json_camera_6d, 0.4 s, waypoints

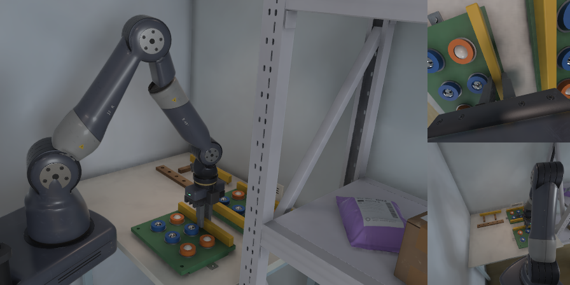R -28 228 1190, -4 93 37, 76 -21 62, 16. Base. Camera 1481, 5 -93 -36
{"arm": {"position": [-0.028, 0.228, 1.190], "rotation": [-0.651, -0.301, 0.697, 0.758, -0.211, 0.617], "gripper": 0.016}, "base": [0.000, 0.000, 0.000]}

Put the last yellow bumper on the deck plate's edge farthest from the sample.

{"arm": {"position": [-0.028, 0.224, 1.188], "rotation": [-0.651, -0.299, 0.697, 0.758, -0.209, 0.618], "gripper": 0.030}, "base": [0.000, 0.000, 0.000]}
